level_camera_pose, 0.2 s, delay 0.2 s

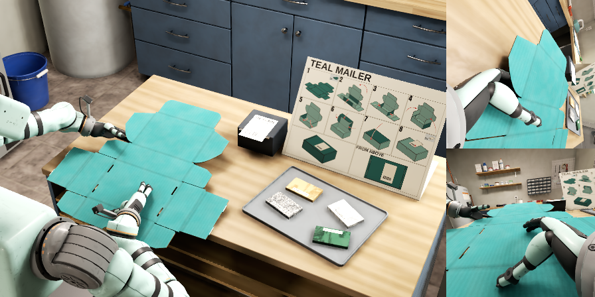R -288 1165 1263, -44 52 73, 73 -27 63, 81, tips 12 -21 97, 18 98 99, 4 98 101. L -306 1123 1485, 86 4 -51, -34 -69 -63, 80, tips 13 7 104, 18 -85 105, 4 -86 105. Base. Camera 1178, -1 62 79, 100 2 0
R428791566456552573573473563081t500500500i500500500m500500500 L424781621586504449466431437080t500500500i500500500m500500500 B500500500

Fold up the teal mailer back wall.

R428793566450561562574493566081t501502501m500501500 L423777620589497454464434434080i500500501
